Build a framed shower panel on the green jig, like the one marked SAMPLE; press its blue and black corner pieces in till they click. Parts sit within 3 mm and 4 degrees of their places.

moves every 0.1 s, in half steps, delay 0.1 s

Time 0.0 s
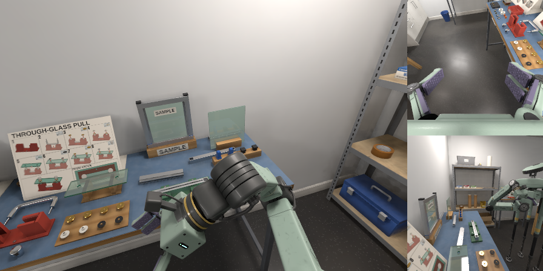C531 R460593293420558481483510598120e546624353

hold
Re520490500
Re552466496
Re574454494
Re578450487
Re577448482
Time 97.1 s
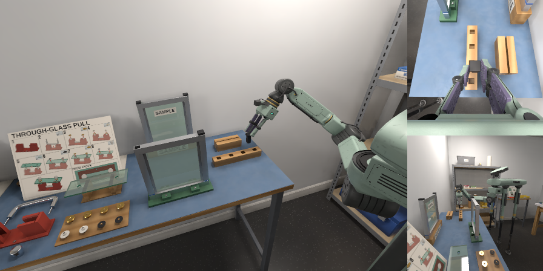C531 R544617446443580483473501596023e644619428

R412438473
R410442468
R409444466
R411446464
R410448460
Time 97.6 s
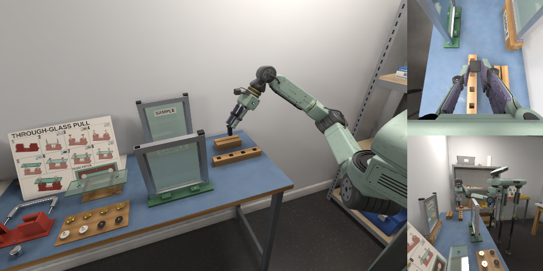C531 R523602439443580483473501596023e628607432

R410450458
R410452458
R411454456
R410454452
R410456450
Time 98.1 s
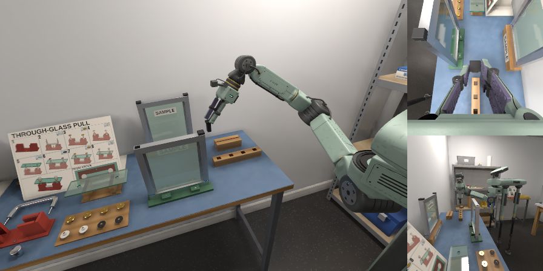C531 R498589428443580483473501596023e607592431

R412458450
R412460448
R413464446e416468461
R413466444e415472455
R411466442e410480448
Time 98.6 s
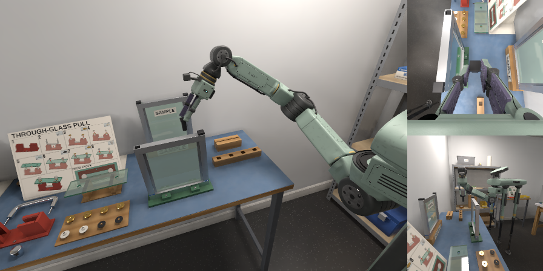C531 R472576412443580483473501596023e578579419

R414470440e407488443
R413476436e411484436
R417484433e424482432
R424488430
R437498437
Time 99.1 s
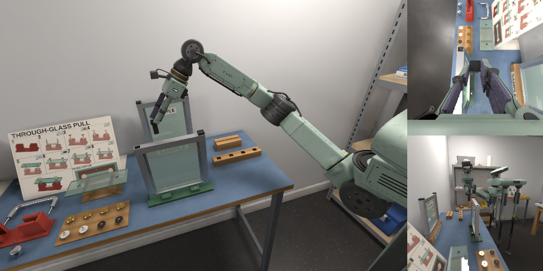C531 R451570397443580483473501596023e559575405

R450508443
R468514457
R483514470
R493510484
R499504496
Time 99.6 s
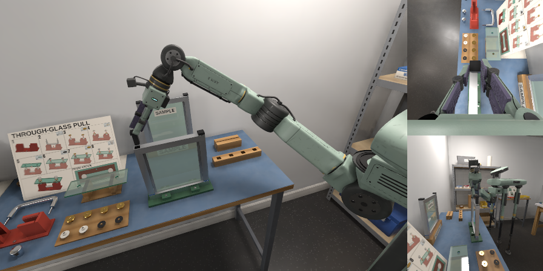C531 R439572383442580484473500596023e549574395

hold
hold
hold
R500502500
R498506500
R498510500
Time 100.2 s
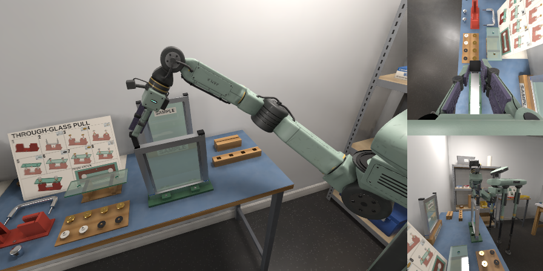C531 R439572382442580484473500596023e550574395

R498512500
R500512500
R500510500
R500512500
R500512500
